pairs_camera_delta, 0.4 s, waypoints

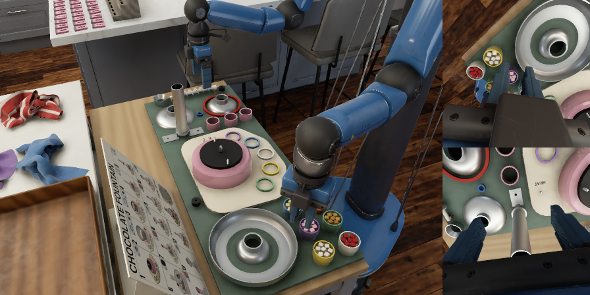R -65 -234 1207, 3 76 64, 36 59 -72, 94. L 174 152 782, 2 76 65, -87 -30 38, 22. Base. Camera 835, -3 -76 -64

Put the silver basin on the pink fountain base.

R: position x=+3 y=+80 z=+67 | L: position x=+3 y=+79 z=+66 rotation rx=+0.0 ry=+0.0 rz=+0.0 | base forward=+0 left=+0 turn_left=+0.0
